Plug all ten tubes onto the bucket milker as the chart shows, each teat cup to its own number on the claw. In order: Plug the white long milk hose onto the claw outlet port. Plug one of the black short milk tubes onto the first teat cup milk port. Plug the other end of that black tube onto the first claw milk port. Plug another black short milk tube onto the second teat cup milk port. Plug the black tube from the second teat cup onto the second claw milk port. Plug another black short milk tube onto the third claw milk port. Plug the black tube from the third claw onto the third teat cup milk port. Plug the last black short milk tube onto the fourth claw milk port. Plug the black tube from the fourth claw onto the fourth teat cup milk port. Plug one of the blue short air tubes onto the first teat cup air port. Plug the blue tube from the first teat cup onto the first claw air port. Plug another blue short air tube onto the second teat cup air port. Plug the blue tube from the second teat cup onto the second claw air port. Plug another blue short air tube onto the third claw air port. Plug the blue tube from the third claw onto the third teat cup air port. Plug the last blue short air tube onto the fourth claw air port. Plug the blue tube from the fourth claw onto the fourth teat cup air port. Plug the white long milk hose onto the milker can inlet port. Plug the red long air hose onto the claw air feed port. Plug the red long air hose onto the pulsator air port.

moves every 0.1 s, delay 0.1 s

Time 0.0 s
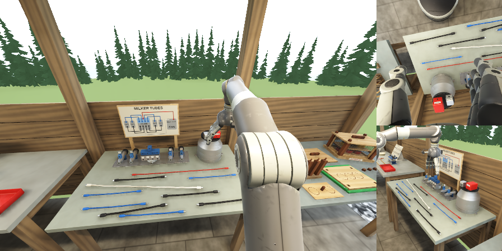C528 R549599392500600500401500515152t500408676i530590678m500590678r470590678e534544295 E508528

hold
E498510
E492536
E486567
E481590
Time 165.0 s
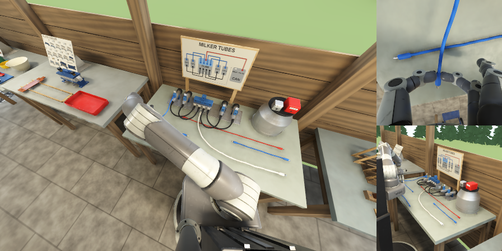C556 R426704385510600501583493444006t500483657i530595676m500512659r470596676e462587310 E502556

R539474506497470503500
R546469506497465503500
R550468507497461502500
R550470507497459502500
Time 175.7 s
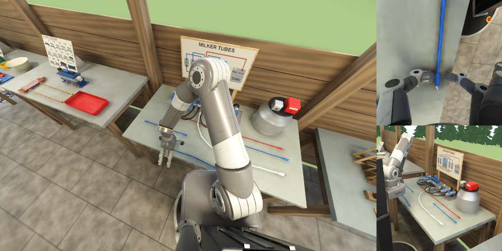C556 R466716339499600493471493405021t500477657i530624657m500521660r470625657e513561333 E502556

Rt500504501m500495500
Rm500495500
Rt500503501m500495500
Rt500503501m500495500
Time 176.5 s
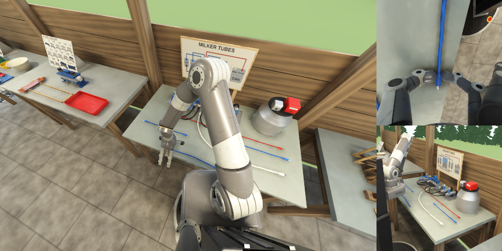C556 R466716339499600494471494405009t500482657i530624657m500514661r470625657e513560333 E502556

Rt500516491i500492506m500475482r500492506
R500499499t500517491i500492506m500474483r500492506
R500492500i500492506r500492506
R500484500i500492505r500492505
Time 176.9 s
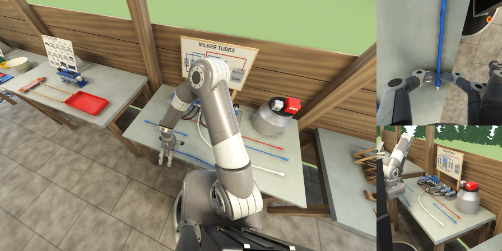C556 R466716339499600493471493405005t500483656i530615665m500512658r470616664e513561333 E502556

R501478500i500492505r500492505
R500476500i500492505r500492505
R500484500i500492505r500492505
Ri500492504r500492504
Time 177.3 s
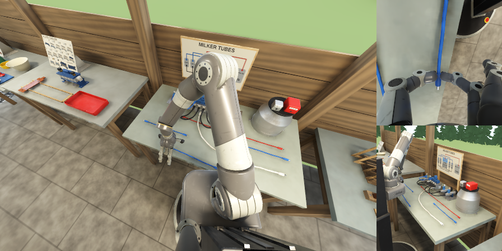C556 R466708339499600493471493405005t500483656i530605671m500512659r470606671e518555329 E502556

Rr500493503
hold
Ri500496501r500496502
hold
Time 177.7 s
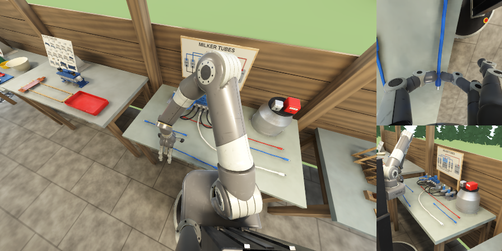C556 R466706339499600493471493405005t500483656i530597675m500512659r470597675e518554329 E502556

R500498501
R500490502500502500500
R500480504500504500500
R500466506501506499500
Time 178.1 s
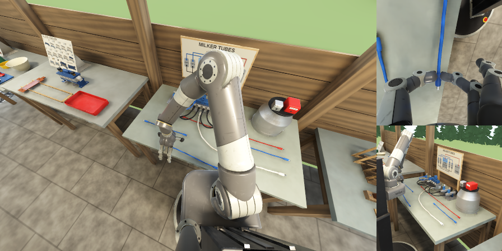C556 R466705339499600493470493405005t500483656i530594676m500512659r470594676e519553328 E502556

R500454509501508499500
R499444510502510499500
R500439512502512499500
R499437514501513499500
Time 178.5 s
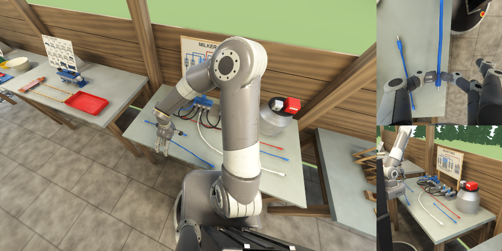C556 R466682343499600496456496410005t500483656i530594676m500512659r470594677e526542317 E502556

R499438516501515500500
R499440521501520500500
R499441525501525500500
R499448532501531502500
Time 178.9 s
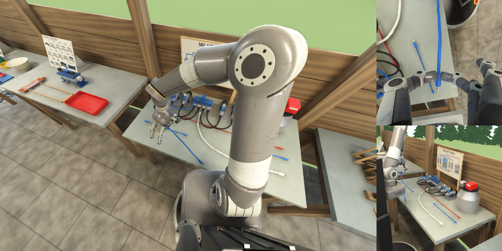C556 R466655352498600499434498425005t500483656i530594676m500512659r470594677e531532302 E502556

R499456538501536503500
R499469540500538504500
R498481541499538504500
R499491543499538505500
